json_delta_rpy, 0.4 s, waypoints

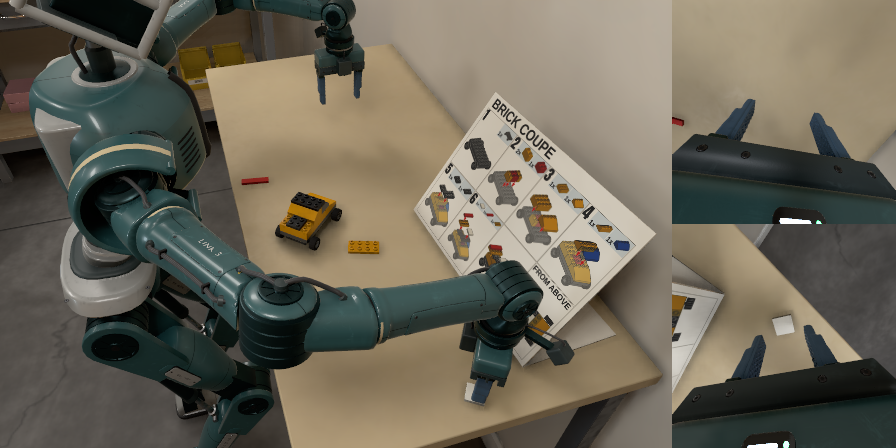R 497 -502 917, 0 0 -100, -56 -83 -1, 54. L 503 282 972, 1 1 -100, 100 2 1, 78. Base. Camera 163 -866 1661, 20 70 -69, 96 -28 -1

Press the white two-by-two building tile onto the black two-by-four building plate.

{"right": {"position": {"x": -0.3, "y": 1.5, "z": -12.9}, "rotation": {"roll": -0.1, "pitch": -0.1, "yaw": 0.3}}, "base": {"forward": 0.1, "left": -0.1, "turn_left": 0.0}}
